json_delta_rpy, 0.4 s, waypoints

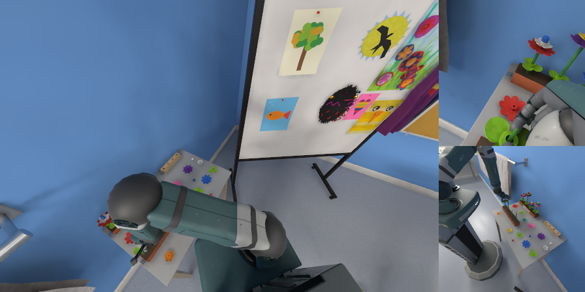R 233 463 126, -29 18 -94, 77 63 -12, 7, tips 17 32 106, 18 62 108, 7 45 64. Base. Camera 15 148 962, 64 -21 -74, -32 -95 0

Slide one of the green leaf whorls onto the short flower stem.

{"arm": {"position": {"x": 0.2, "y": 0.5, "z": -2.8}, "rotation": {"roll": -0.2, "pitch": -0.1, "yaw": 0.2}, "grip": 0.00, "thumb": {"thumb_x": -0.4, "thumb_y": 2.2, "thumb_z": -2.3}, "index": {"index_x": 1.0, "index_y": -5.1, "index_z": -1.0}, "middle": {"middle_x": 0.0, "middle_y": 0.2, "middle_z": -0.3}}}
